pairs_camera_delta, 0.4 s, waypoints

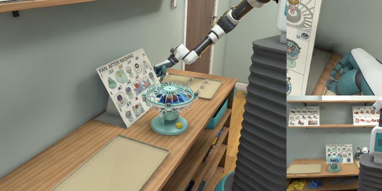R 86 -89 1574, -21 98 -7, -90 -16 41, 4, tips 16 32 125, 16 59 126, 7 44 66, -10 42 59, -21 40 54. Base. Camera 627, -2 -91 -41

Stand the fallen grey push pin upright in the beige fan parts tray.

position x=+45 y=-6 z=-2 rotation rx=+3.5 ry=+10.8 rz=+2.3 grip=-4 thumb thumb_x=+2 thumb_y=+12 thumb_z=-3 index index_x=+2 index_y=-11 index_z=-4 middle middle_x=+0 middle_y=+1 middle_z=-3 ring ring_x=+0 ring_y=+1 ring_z=-2 little little_x=+0 little_y=+1 little_z=-2 | base forward=+0 left=+0 turn_left=+0.0
